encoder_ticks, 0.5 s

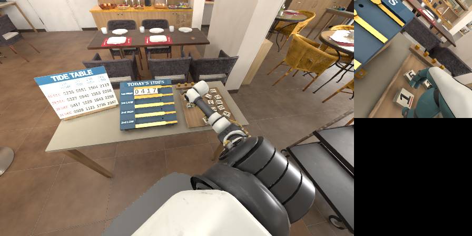R joints 14 41 80 23 -62 28, 493 -550 58, 0 0 -100, 86 -51 0, 51, tips 15 14 124, 24 79 125, 7 80 126, -10 41 66, -22 39 60. Torso joints 359. Base. Head -40 50. Camera 66 -50 674, 47 -41 -78, -64 -77 2
2210,2513,2963,2314,1347,2363,51,15,14,124,24,79,125,7,80,126,-10,41,66,-22,39,60,359,0,0,2048,1593,2616

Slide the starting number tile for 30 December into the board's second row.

2208,2512,2971,2308,1341,2367,51,15,14,124,24,79,125,7,80,126,-10,41,66,-21,39,60,359,-1,-1,2049,1595,2615
